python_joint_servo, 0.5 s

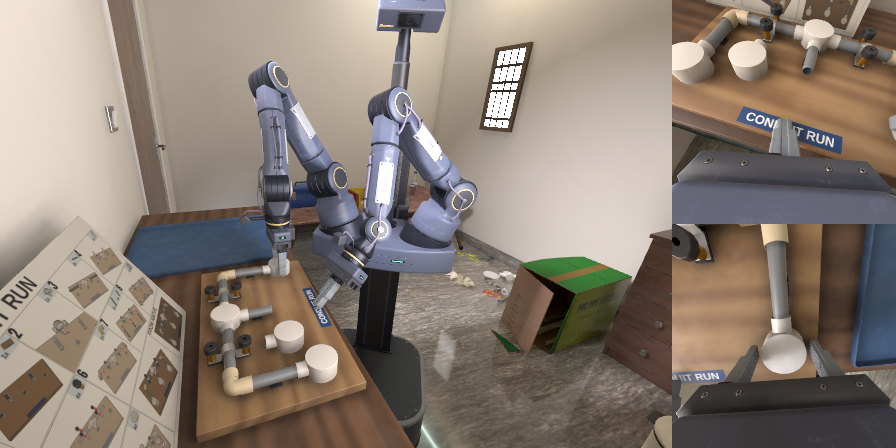R joints 25 19 13 132 -46 34 -98, 311 -276 46, 0 0 -100, -82 -58 0, 73. L joints -65 65 -35 117 -26 -31 35, 439 -117 35, 52 -49 -70, -67 -74 1, 0. Torso joints 533. Base. Camera 1032 40 478, -91 -19 -36, -22 97 4
right.servo_j([0.430, 0.326, 0.220, 2.310, -0.810, 0.591, -1.710])
right.gripper.move(0.073)
left.servo_j([-1.128, 1.127, -0.616, 2.043, -0.453, -0.541, 0.609])
left.gripper.move(0.000)
torso.move(0.533)
base.move(0.000, 0.000, 0.000)

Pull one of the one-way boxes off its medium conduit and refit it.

right.servo_j([0.423, 0.351, 0.202, 2.313, -0.848, 0.565, -1.679])
left.servo_j([-1.111, 1.152, -0.598, 2.027, -0.467, -0.513, 0.618])
torso.move(0.532)
